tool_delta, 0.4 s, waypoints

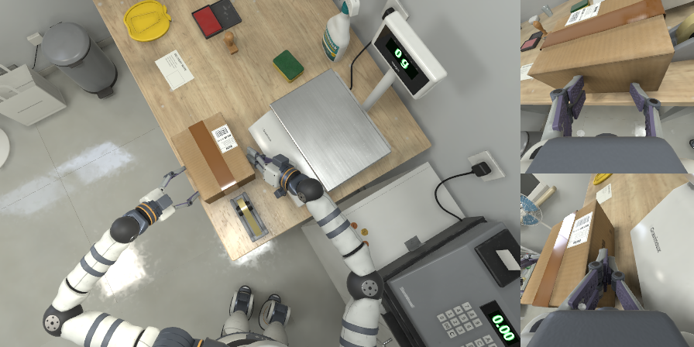R -25 972 244, -67 50 55, 74 49 45, 0. L -221 991 159, 55 56 62, 55 32 -78, 75. Camera 1049, 0 98 19, 100 0 0

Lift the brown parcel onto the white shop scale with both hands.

R516480489500499500500 L525493489500500500501
